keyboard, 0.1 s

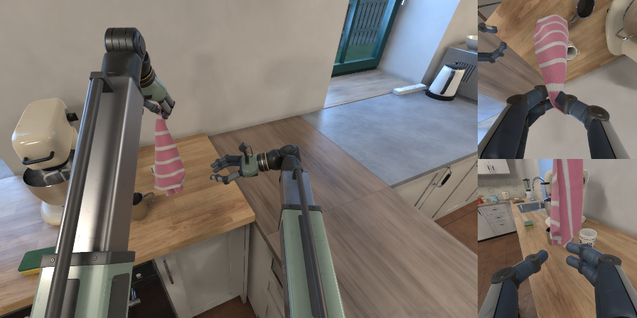R -76 542 601, -95 31 6, 6 1 100, 27, tips 0 -23 145, 12 21 146, -12 21 146. L -228 341 637, -2 86 50, -97 -13 19, 0, tips 0 4 143, 12 -5 145, -12 -7 145. Camera 745, 0 63 78, 100 0 0

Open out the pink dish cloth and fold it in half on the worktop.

R> a3 f2 s3 L> e5 j3
